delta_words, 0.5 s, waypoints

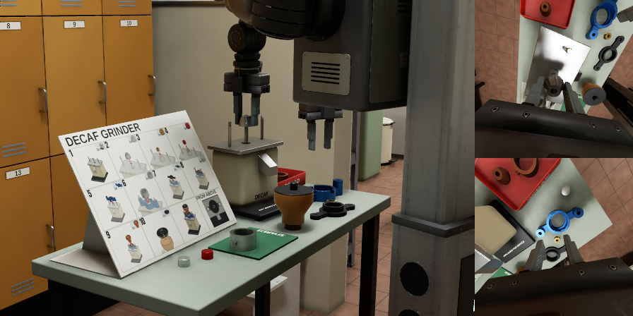R 222 358 1829, 0 100 0, 90 0 44, 38. L 24 280 1755, 0 100 0, 84 0 -55, 38. Base. Camera 510, 0 21 98, 100 0 0

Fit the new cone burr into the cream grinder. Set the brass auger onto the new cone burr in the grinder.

R right 0 L down 12 tipaway 0 close 6 B500500500
